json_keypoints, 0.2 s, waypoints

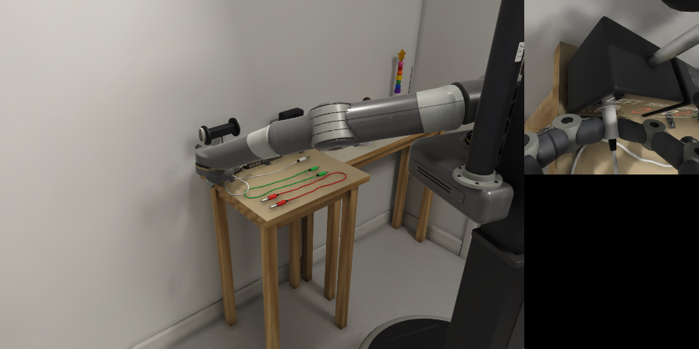R 643 537 34, 78 -30 -55, 11 -81 58, 9, tips 0 -18 156, 30 97 176, 0 15 159, -30 95 176. Camera -629 768 703, 85 -24 -47, -29 -96 -4
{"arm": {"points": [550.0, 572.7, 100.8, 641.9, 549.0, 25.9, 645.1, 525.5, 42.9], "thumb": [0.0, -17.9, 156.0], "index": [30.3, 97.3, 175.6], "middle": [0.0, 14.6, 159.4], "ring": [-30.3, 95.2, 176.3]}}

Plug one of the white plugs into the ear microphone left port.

{"arm": {"points": [553.3, 573.7, 103.5, 644.3, 551.1, 26.8, 648.0, 524.2, 46.3], "thumb": [0.0, -20.9, 155.6], "index": [30.3, 96.9, 175.8], "middle": [0.0, 17.0, 158.4], "ring": [-30.3, 96.1, 175.8]}}
